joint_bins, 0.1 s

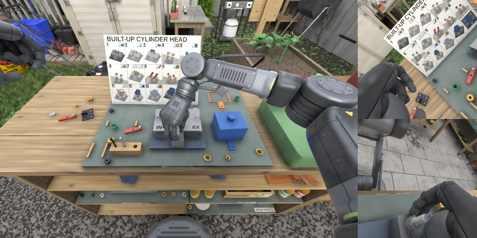R joints 91 19 -89 82 126 -84 -80, 380 6 88, 0 0 -100, -79 62 0, 16, tips 15 31 124, 24 62 126, 6 62 125, -10 41 64, -21 39 58. L joints 121 75 -76 112 98 -93 25, 367 333 319, -1 1 -100, -97 26 1, 17, tips 17 -24 106, 17 -70 108, 6 -44 74, -10 -40 66, -22 -39 59. Torso joints 271. Base. Head 0 45. Camera 72 1 494, 68 0 -73, 0 -100 0

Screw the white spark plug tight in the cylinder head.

133 140 121 146 121 157 165 0 128 130 128 128 126 127 128 127 128 128 128 127 128 129 127 128 128 128 128 128 128 128 47 128 128 128 128 128 128 128 128 128 128 128 128 128 128 128 128 128 128 128 128 128
